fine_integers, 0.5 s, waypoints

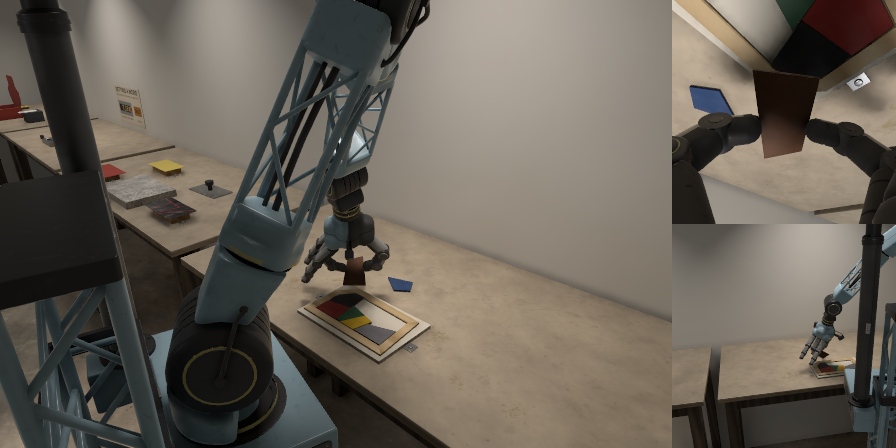R 457 331 78, 22 22 -95, -83 55 -6, 38, tips 0 -32 158, 30 116 164, 0 30 160, -30 116 164. Base. Camera -39 -551 641, 42 82 -40, 88 -47 -3
45685,33055,7843,-13617,24902,1284,3846,0,-3216,15804,3034,11570,16356,0,2959,16022,-3034,11562,16436,0,0,0

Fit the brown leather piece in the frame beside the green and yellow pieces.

45056,26633,4687,-21716,21990,244,2346,0,-3082,15762,3034,11577,16348,0,2721,15930,-3034,11579,16413,-4,-1,-2
